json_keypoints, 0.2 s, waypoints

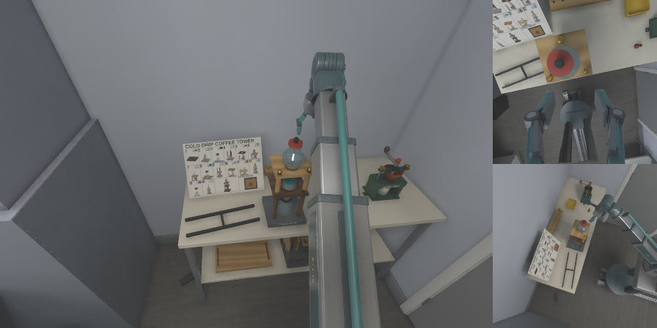R 668 -130 526, 21 -4 -98, -17 -99 1, 57. Camera 39 160 921, 76 -9 -64, -11 -99 0
{"arm": {"points": [643.2, -125.1, 643.4, 674.6, -91.9, 525.9, 661.3, -168.1, 526.3]}}

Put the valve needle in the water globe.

{"arm": {"points": [598.2, -141.2, 667.1, 630.3, -102.3, 549.4, 614.9, -190.6, 550.1]}}
